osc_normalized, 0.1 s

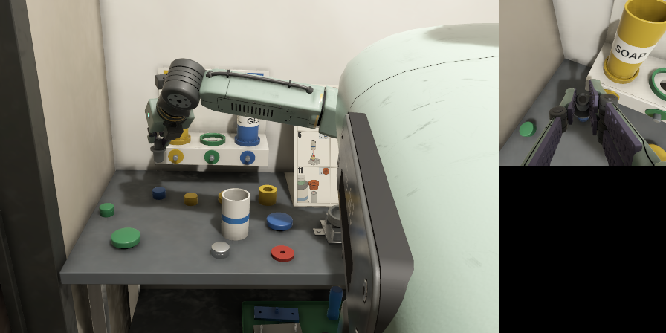R 748 541 165, 61 44 -66, 58 -82 0, 16. Camera -146 216 518, 90 11 -41, 14 -99 4

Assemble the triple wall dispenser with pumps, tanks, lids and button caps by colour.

[0.078, -0.105, 0.071, 0.006, -0.003, -0.042, 0.84]
